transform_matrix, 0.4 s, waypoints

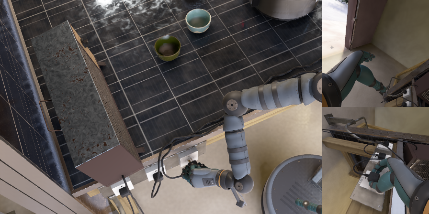R 400 -386 684, -31 -76 -57, 93 -37 -1, 28, tips 16 25 124, 24 67 125, 6 67 125, -10 43 56, -22 42 51. L 430 -18 1057, 47 -73 -49, -86 -51 -6, 96, tips 15 12 123, 21 -106 124, 4 -106 125, -13 -107 122, -28 -104 102. Camera 745 -59 2016, -29 -39 -88, -71 70 -8
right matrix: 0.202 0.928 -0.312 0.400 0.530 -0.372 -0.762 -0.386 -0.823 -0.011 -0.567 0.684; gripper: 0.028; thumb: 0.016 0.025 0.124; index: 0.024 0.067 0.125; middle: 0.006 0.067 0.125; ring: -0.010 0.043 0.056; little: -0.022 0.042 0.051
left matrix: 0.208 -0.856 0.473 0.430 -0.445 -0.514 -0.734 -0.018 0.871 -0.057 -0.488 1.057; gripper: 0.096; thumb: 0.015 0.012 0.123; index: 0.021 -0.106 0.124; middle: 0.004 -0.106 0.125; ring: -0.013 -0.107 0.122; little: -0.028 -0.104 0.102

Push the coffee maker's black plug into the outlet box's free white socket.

right matrix: 0.202 0.926 -0.319 0.398 0.528 -0.377 -0.761 -0.390 -0.825 -0.015 -0.565 0.684; gripper: 0.012; thumb: 0.020 0.065 0.107; index: 0.021 0.046 0.118; middle: 0.005 0.048 0.117; ring: -0.011 0.042 0.056; little: -0.021 0.041 0.051
left matrix: 0.207 -0.856 0.473 0.430 -0.445 -0.513 -0.734 -0.018 0.871 -0.058 -0.487 1.057
